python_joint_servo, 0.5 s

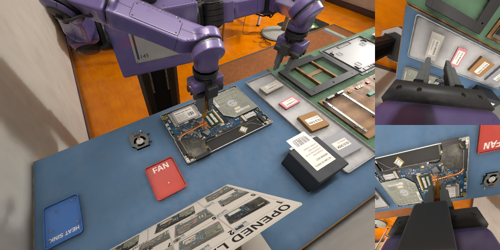R joints 135 -3 56 85 -14 -81 78, 445 72 933, 0 0 -100, 15 -99 0, 16. L joints 106 101 90 124 -34 -133 5, 350 429 922, 0 0 -100, 93 37 0, 34. Torso joints 632. Base. Camera 846 -97 1390, -60 16 -78, 31 95 -4
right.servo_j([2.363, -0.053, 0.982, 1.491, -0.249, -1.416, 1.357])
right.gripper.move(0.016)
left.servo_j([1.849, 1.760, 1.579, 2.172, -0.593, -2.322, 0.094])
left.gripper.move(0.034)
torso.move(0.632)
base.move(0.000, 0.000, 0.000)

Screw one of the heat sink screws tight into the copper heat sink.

right.servo_j([2.578, -0.250, 0.730, 1.482, 0.126, -1.281, 2.475])
right.gripper.move(0.000)
left.servo_j([1.849, 1.759, 1.578, 2.170, -0.594, -2.322, 0.093])
